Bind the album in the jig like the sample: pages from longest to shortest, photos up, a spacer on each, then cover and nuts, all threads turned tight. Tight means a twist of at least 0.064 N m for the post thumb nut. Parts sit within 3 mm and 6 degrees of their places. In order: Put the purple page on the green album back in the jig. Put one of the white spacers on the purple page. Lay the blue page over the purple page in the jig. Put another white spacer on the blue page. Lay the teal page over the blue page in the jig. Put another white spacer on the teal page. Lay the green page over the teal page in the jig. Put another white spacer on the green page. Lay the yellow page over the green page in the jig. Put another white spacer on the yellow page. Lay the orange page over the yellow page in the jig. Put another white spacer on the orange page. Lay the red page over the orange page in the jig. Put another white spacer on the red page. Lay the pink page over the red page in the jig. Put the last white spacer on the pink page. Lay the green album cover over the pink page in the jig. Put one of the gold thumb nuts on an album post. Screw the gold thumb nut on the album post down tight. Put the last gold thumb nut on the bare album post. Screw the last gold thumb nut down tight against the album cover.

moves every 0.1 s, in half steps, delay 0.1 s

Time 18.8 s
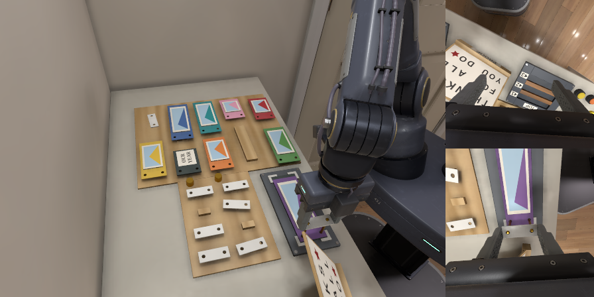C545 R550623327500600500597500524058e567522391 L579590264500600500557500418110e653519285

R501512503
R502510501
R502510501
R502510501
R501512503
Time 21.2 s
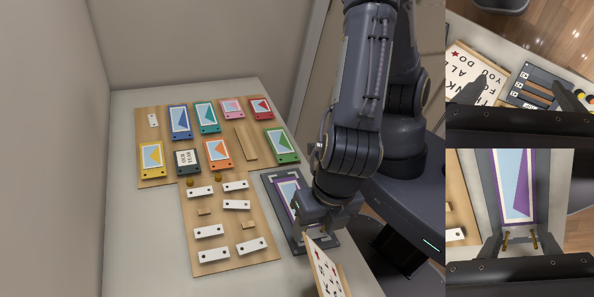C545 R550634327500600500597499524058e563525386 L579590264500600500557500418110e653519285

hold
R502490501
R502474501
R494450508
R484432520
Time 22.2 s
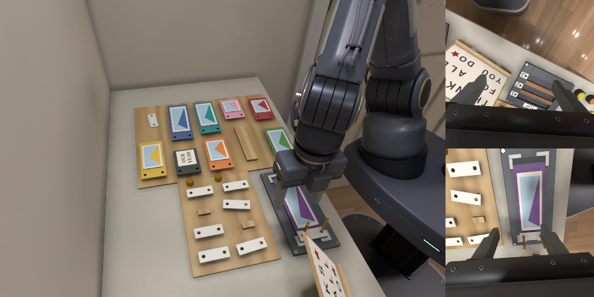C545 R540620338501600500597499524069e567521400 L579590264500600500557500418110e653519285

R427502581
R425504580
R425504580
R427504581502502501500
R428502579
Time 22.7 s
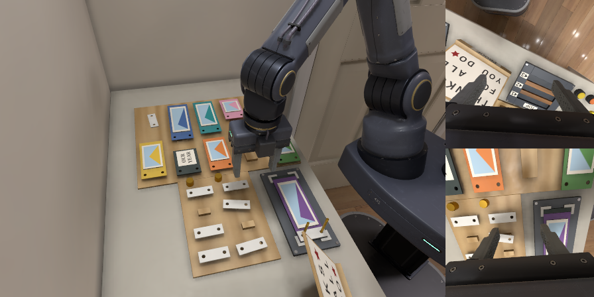C545 R520621359501600500597499523069e566522408 L579590264500600500557500418110e653519285

R425504580
R425504580
R427504581
R429504577499502502500
R426504578
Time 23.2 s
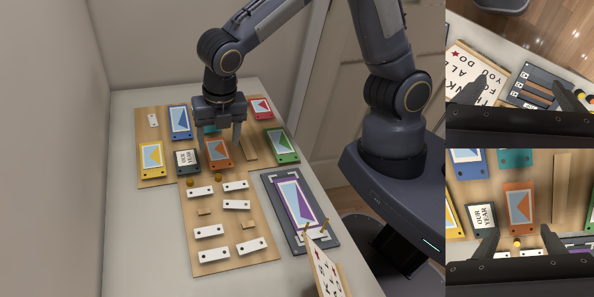C545 R501623379501600500597499522069e561526412 L579590264500600500557500418110e653519285

R425504580
R429506577
R431512574502502501500
R450520555
R473530532
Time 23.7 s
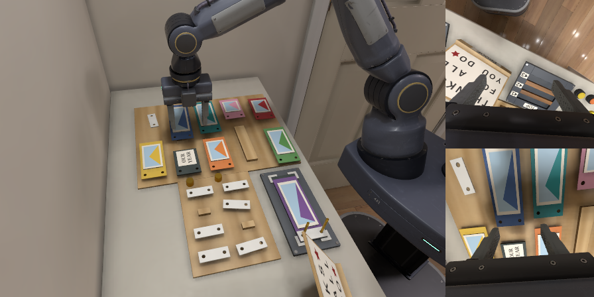C545 R482625399500600500598500521069e552534415 L579590265500600500557500418110e653519285

R493526510
hold
hold
hold
hold
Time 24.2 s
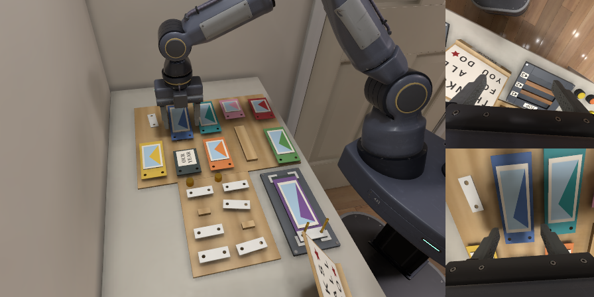C545 R478630403500600500598500521069e548537416 L579590265500600500557500418110e653519285

hold
hold
R504496498
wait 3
R498508499
R497518498
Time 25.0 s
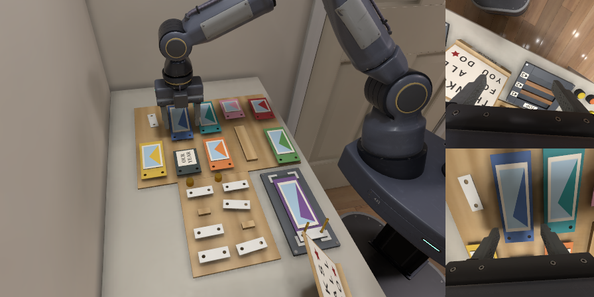C545 R478629403500600500598500521069e548537416 L579590265500600500557500418110e653519285

R498522499
R500516500
R502510501
R503506499
R503502499
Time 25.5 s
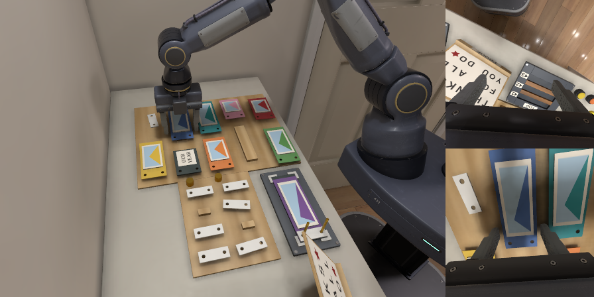C545 R478634403500600500598500521069e546539415 L579590265500600500557500418110e653519285

hold
R503498499500500500485
hold
hold
hold
R502494501
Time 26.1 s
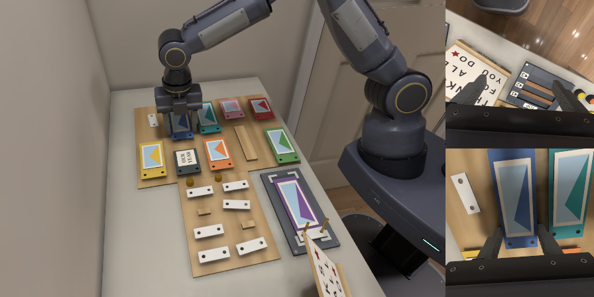C545 R478634403500600500598500521058e546539415 L579590265500600500557500418110e653519285

R502480501
R504462498500500500495
R516440484
R532430468
R555444448
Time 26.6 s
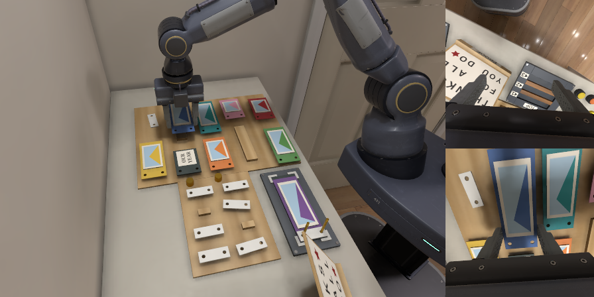C545 R479626401500600500598500521057e549536415 L579590265500600500557500418110e653519285

R573468434500498500500
R581486422
R582492421
R584496422
R585494420
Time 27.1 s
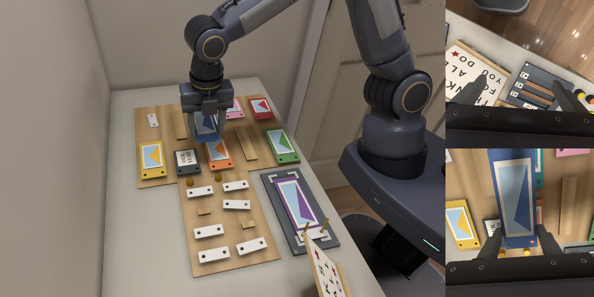C545 R498620383500600500598500521057e560527413 L579590264500600500557500418110e653519285

R581494422
R582496421500498500500
R582496421
R585494420
R584494422
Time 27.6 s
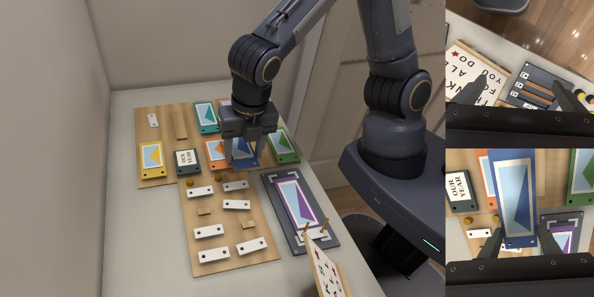C545 R519619362499600501598500522057e567522410 L579590264500600500557500418110e653519285

R582496423498498499500
R582496421
R581496422
R580496424
R576496429
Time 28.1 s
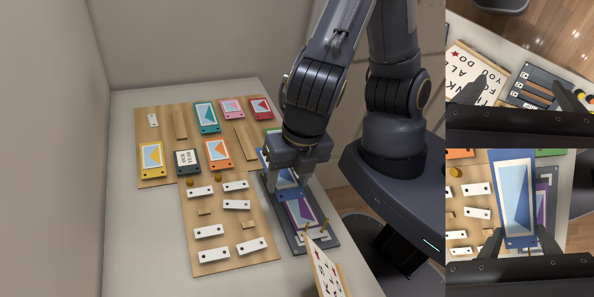C545 R539618342500600500597500523057e569520404 L579590264500600500557500418110e653519285

R555508448
R532518471
R512516489
R503504499500498500500
hold
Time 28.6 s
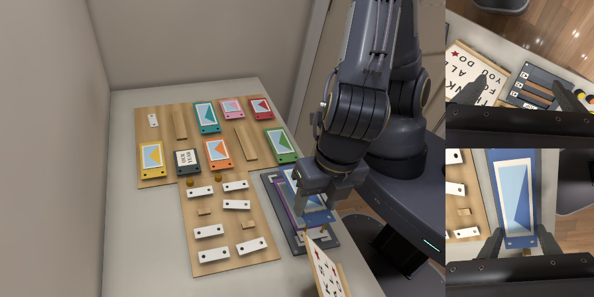C545 R549621332500600500597500523057e568521397 L579590264500600500557500418110e653519285

R502498501
hold
R502502501500502500500
R500504500
R500508500
R500510500
R502510501
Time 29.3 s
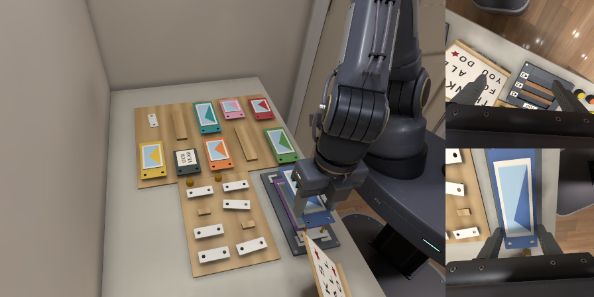C545 R549622332500600500597500523057e568521396 L579590264500600500557500418110e653519285

R501510503
R501510503
R502512501
R502512501
R502510501
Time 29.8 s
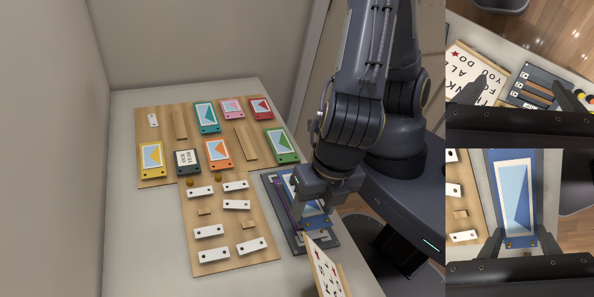C545 R549625332500600500597500523057e567522395 L579590264500600500557500418110e653519285

R501510503
R502510501
R502512501
R502510501
R502510501
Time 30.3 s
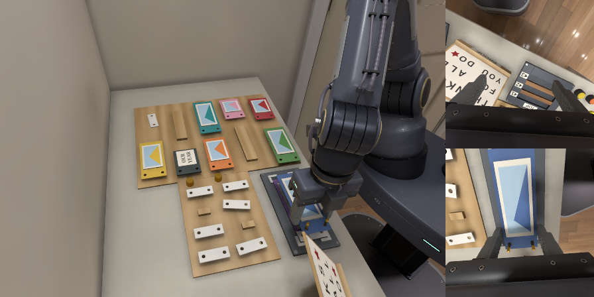C545 R549628332500600500597500523057e566522393 L579590264500600500557500418110e653519285

R502510501
R502512501
R502512501
R502510501
R502510501
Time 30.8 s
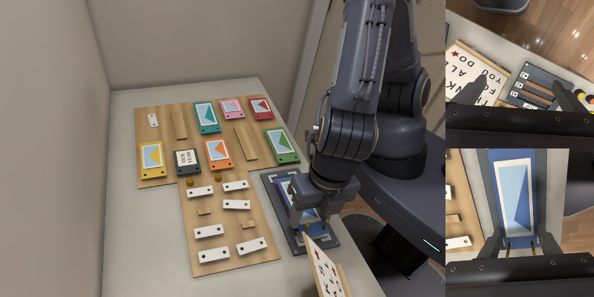C545 R549631332500600500597500523057e565523392 L579590264500600500557500418110e653519285

R501510503
R501508503
hold
hold
hold
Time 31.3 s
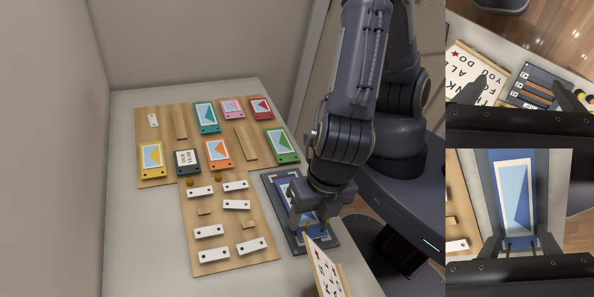C545 R549633333500600500597500523057e564524390 L579590264500600500557500418110e653519285

hold
hold
R499500502
hold
hold
hold
R502500501500500500511
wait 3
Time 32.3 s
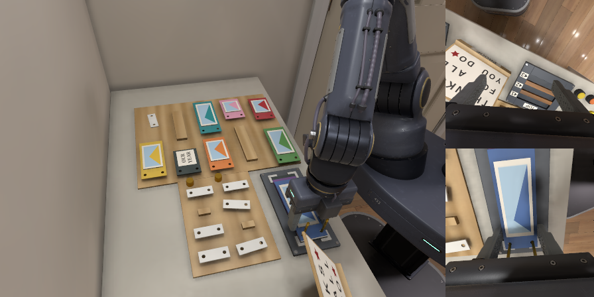C545 R549634333500600501597500523060e564524390 L579590264500600500557500418110e653519285

R502498501
hold
R502494501
R502482501
R498464503
R483442507500502500500
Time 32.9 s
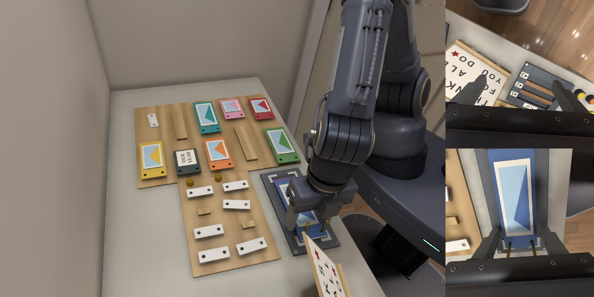C545 R549632333500600500597500523068e564524391 L579590264500600500557500418110e653519285

R462436513500506500500
R434456522500512500500
R413484530500518500500
R401502534500522500500
R401510534500522500500
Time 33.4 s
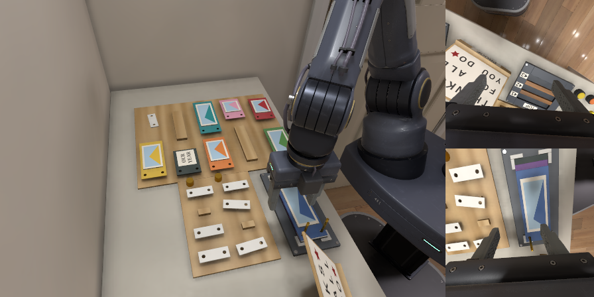C545 R536621337500600500599500515068e565522397 L579590264500600500557500418110e653519285

R405518531499520502500
R417524528499518502500
R447530520
R477532508
R495520504
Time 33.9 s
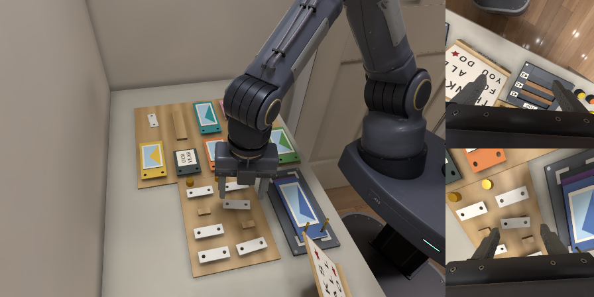C545 R514626344501600500600499499068e557528396 L579590264500600500557500418110e653519285

hold
hold
R503498499500502500500
hold
hold
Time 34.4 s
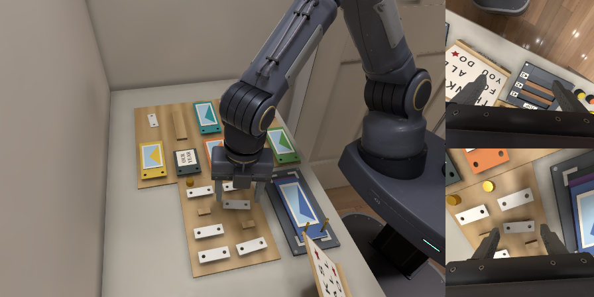C545 R514629344500600500600500498068e556529396 L579590264500600500557500418110e653519285

R500508500
R498518499
R498522499
R500518500
R502512501
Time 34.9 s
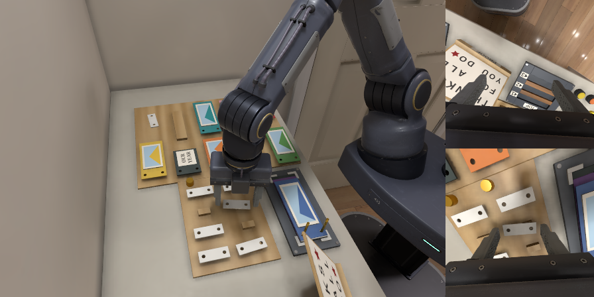C545 R513633344500600500600500498068e554530394 L579590264500600500557500418110e653519285

R502506501
R502502501
hold
R502498501500500500486
hold
hold
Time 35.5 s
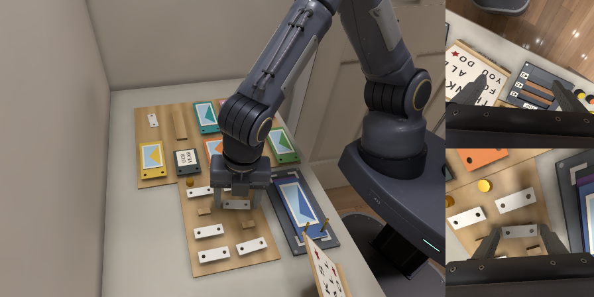C545 R513634344500600500600500498068e554531394 L579590264500600500557500418110e653519285

hold
R502496501
R502482501
R506464499500500500495
R520440492500498500500
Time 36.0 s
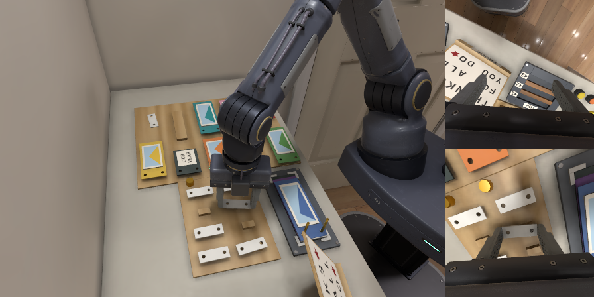C545 R513633344500600500600500498058e554530394 L579590264500600500557500418110e653519285

R537430485500496500500
R564442471500488500500
R587466463500482500500
R598482456500480500500
R604488455500480500500
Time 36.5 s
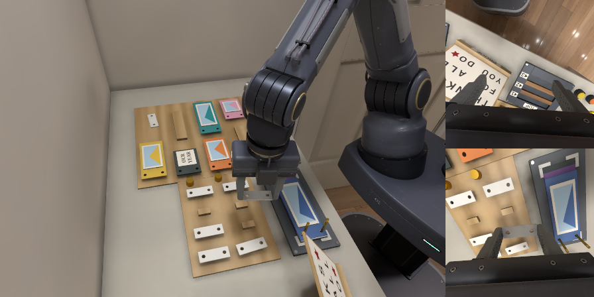C545 R525620338500600500600500506058e562524397 L579590264500600500557500418110e653519285

R601490456500480500500
R595494459500480500500
R567504471500486500500
R540516484500492500500
R518516495
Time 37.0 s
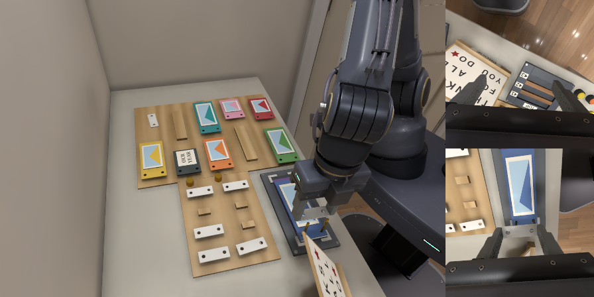C545 R548618328499600500598501522058e568521394 L579590264500600500557500418110e653519285

hold
hold
hold
hold
R500502500
R500506500
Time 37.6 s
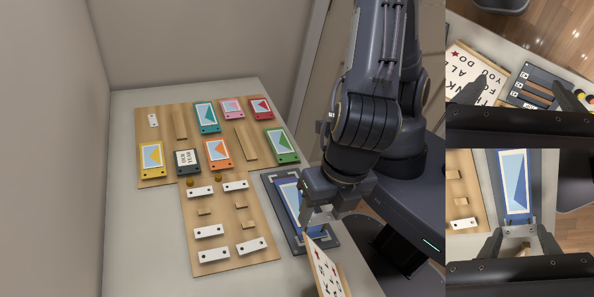C545 R550620327500600500597500523058e567522392 L579590264500600500557500418110e653519285

R500510500
R502510501
R502510501
R502510501
R501512503
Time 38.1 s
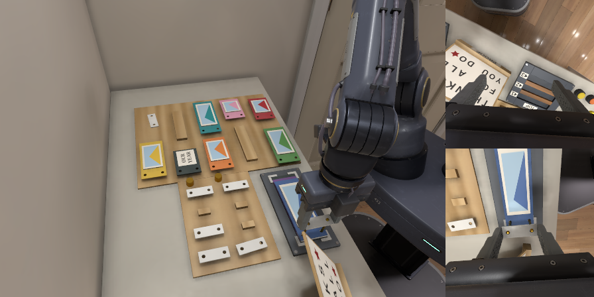C545 R550623327500600500597500523058e567522391 L579590264500600500557500418110e653519285

R501512503
R502510501
R502510501
R502510501
R501512503
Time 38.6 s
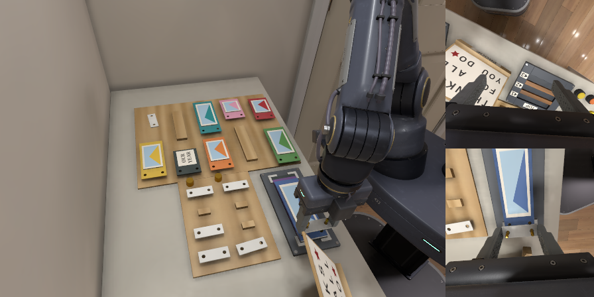C545 R550626327500600500597500523058e566523390 L579590264500600500557500418110e653519285

R502512501
R502512501
R502510501
R502510501
R502510501
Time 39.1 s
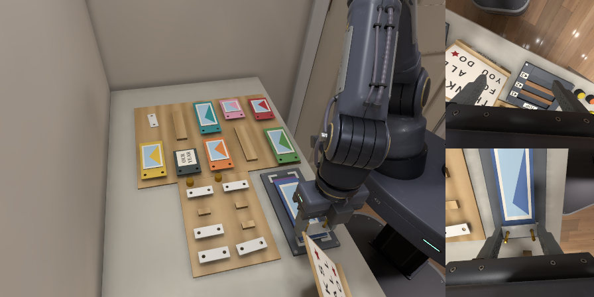C545 R550629327500600500597500523058e565524388 L579590264500600500557500418110e653519285

R502510501
R502510501
R502510501
R501508503
hold
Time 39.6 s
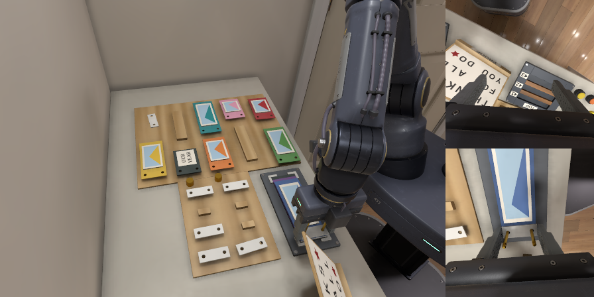C545 R551632327500600500597500523058e564525387 L579590264500600500557500418110e653519285

R500498500
hold
hold
hold
R502500501498500499511
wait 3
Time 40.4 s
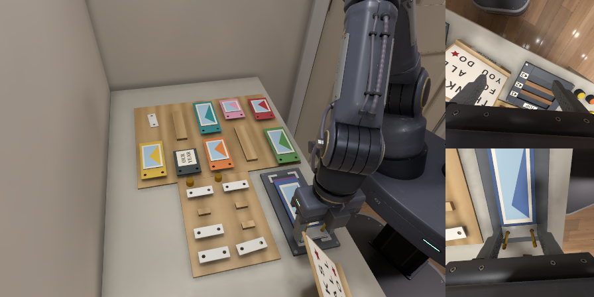C545 R550633327500600500597500523058e563525387 L579590264500600500557500418110e653519285

R502494501
R501478503
R498460506
R487442522
R473438542
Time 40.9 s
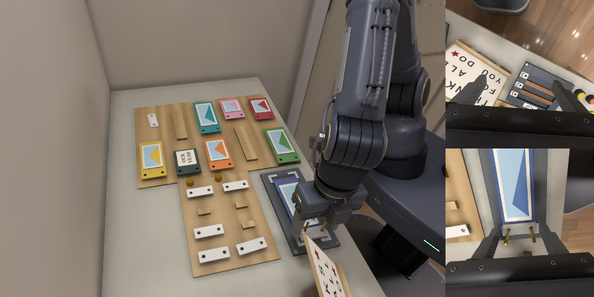C545 R550629327500600499597500523069e565523389 L579590264500600500557500418110e653519285

R458456568
R447482587
R441500595
R437504598
R440504597
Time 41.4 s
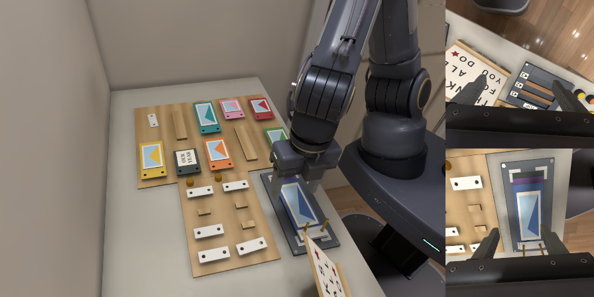C545 R539620344500600499597500523069e569520404 L579590264500600500557500418110e653519285

R442506594
R441504595
R438504596
R441504595
R442504594
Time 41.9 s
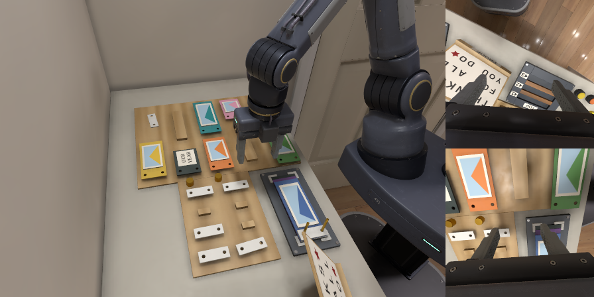C545 R523622369501600499597500523069e572520414 L579590264500600500557500418110e653519285

R441504595502502501500
R439504594
R439504594
R441504593
R443510592
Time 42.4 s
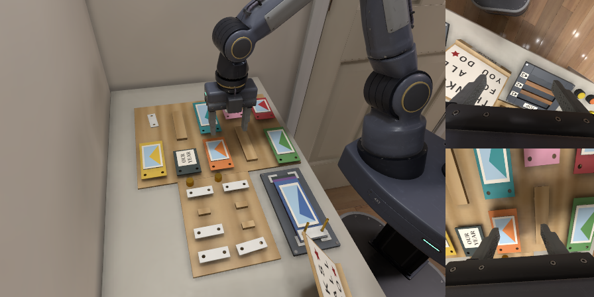C545 R507623393500600500597500523069e569522418 L579590264500600500557500418110e653519285

R449516584
R467526555
R485530526
R497520505
hold
